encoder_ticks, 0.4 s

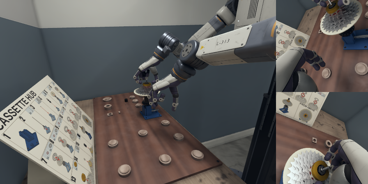R joints 45 15 -65 100 14 -89 63, 540 11 998, 0 -1 -100, 100 4 0, 29, tips 16 16 107, 16 78 107, 6 43 70, -10 41 62, -22 40 56. L joints 51 59 -83 121 30 -51 52, 462 178 963, 0 0 -100, -91 42 0, 61, tips 15 -8 124, 24 -85 125, 6 -85 125, -10 -40 66, -21 -39 60. Torso joints 855. Base. Camera 488 693 1210, 13 -93 -34, -99 -13 -5
2562,2218,1309,3184,2210,1039,2765,29,16,16,107,16,78,107,6,43,70,-10,41,62,-22,40,56,2625,2718,1109,3420,2391,1464,2635,61,15,-8,124,24,-85,125,6,-85,125,-10,-40,66,-21,-39,60,855,0,0,2048

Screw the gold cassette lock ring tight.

2643,2334,1275,3141,2608,1358,2196,29,16,16,107,16,77,107,6,43,73,-10,41,65,-22,40,58,2625,2718,1109,3419,2392,1463,2635,62,15,-8,124,23,-85,125,6,-85,126,-10,-41,65,-21,-39,60,855,0,0,2048
